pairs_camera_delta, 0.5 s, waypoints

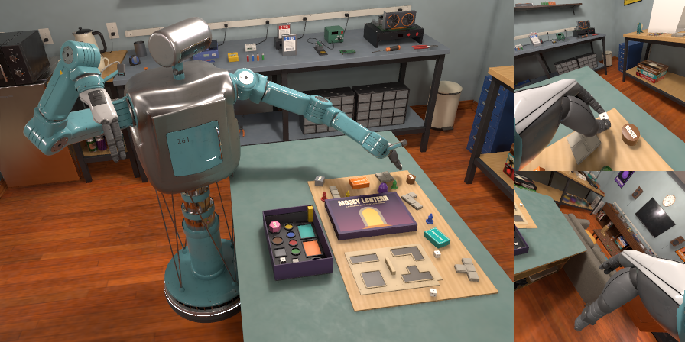R -347 -65 1005, 6 83 56, 44 48 -76, 96, tips 15 -12 123, 21 106 124, 4 106 125. L 549 -23 1585, 60 69 40, -9 55 -83, 3, tips 15 -33 124, 16 -58 125, 7 -44 68. Base. Camera 958, -6 -83 -56

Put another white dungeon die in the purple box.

R: position x=+0 y=+0 z=+0 | L: position x=-61 y=-1 z=-70 rotation rx=-0.1 ry=+6.7 rz=+6.9 grip=-3 thumb thumb_x=+1 thumb_y=-16 thumb_z=-5 index index_x=+2 index_y=+14 index_z=-5 middle middle_x=+0 middle_y=+0 middle_z=-4 | base forward=+0 left=+0 turn_left=+0.0
